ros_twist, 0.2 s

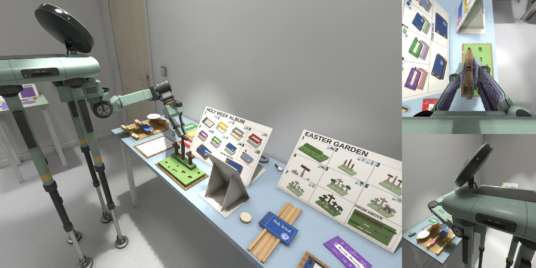R 430 -526 1001, 0 -59 -81, -100 2 -1, 16. Base. Camera -103 -1205 1439, 62 63 -46, 72 -69 2

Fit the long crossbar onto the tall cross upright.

twist: {linear: {x: -0.001, y: -0.001, z: -0.011}, angular: {x: 0.00, y: 0.00, z: 0.00}}
gripper: {position: 0.000}
cmd_vel: {linear: {x: 0.000, y: 0.000}, angular: {z: 0.00}}
